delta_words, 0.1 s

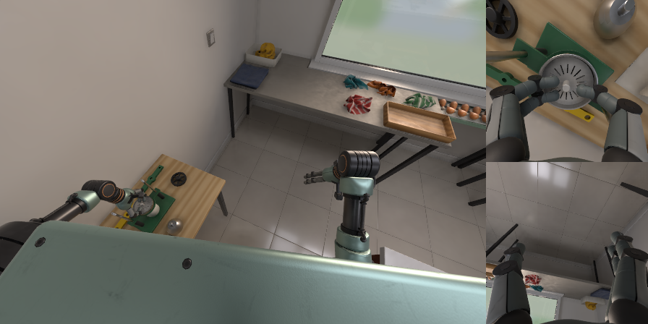R 328 579 277, 15 96 26, -98 12 13, 126, tips 0 -75 146, 12 74 147, -12 74 147. L -481 765 240, 9 99 9, 10 8 -99, 23, tips 0 22 130, 12 -18 131, -12 -18 130. Base. Camera 892, 0 85 53, 100 0 0

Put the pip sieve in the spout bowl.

R right 0t500500500i500500500m500500500 L left 9 up 18 away 7 tipaway 0 close 1t500499500i500499500m500500500 B500500500
